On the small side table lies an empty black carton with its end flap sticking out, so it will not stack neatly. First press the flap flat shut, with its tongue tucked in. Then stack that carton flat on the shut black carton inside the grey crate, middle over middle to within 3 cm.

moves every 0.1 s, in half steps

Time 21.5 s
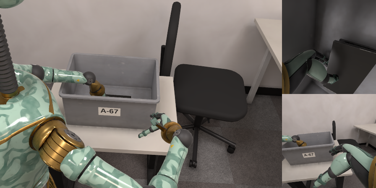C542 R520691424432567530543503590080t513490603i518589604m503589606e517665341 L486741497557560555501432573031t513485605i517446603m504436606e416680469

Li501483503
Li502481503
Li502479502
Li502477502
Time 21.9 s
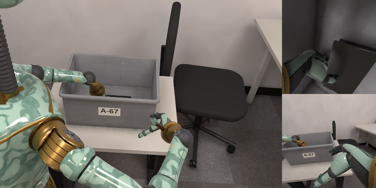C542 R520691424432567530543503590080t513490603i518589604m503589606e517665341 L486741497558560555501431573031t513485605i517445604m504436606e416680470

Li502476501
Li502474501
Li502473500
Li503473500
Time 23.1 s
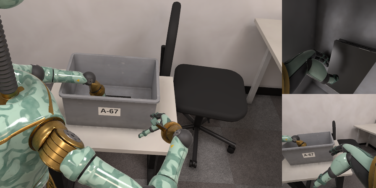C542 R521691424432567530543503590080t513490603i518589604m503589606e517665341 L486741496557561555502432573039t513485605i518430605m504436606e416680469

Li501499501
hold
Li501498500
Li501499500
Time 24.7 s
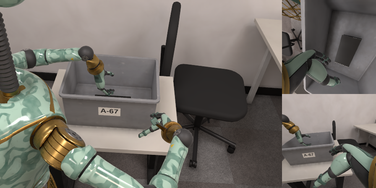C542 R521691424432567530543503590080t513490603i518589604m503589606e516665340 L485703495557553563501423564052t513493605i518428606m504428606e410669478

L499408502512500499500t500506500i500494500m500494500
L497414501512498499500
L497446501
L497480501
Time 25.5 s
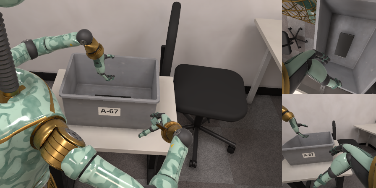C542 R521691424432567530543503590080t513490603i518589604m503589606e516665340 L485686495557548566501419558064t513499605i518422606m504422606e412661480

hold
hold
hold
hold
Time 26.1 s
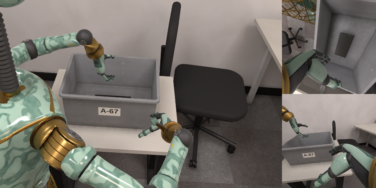C542 R521691424432567530543503590080t513490603i518589604m503589606e516665340 L485686495557548567501419558064t513499605i518422606m504422606e412661480

done
